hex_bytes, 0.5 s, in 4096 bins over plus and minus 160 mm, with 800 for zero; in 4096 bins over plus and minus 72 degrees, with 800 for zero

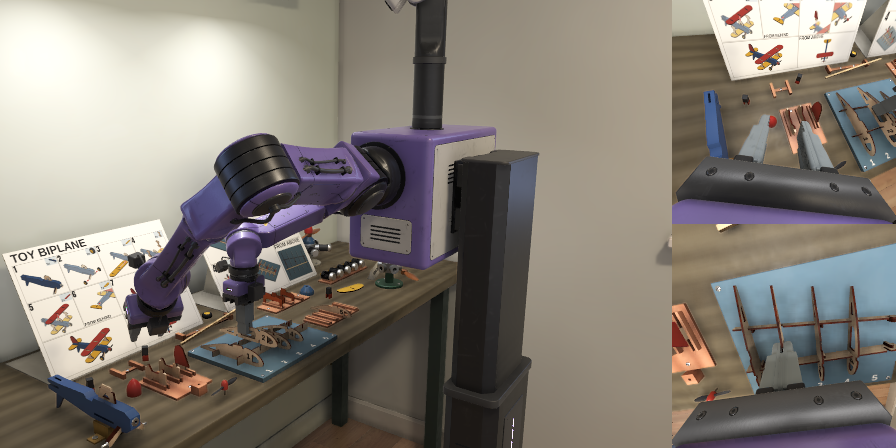R -209 561 1348, 0 100 0, 56 0 83, 2. L -365 471 1115, -36 71 61, 86 -1 51, 40. Base. Camera 628, 0 22 97, 100 -1 0

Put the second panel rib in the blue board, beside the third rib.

8037FD91A800800800FF580080080080080080091F800800800
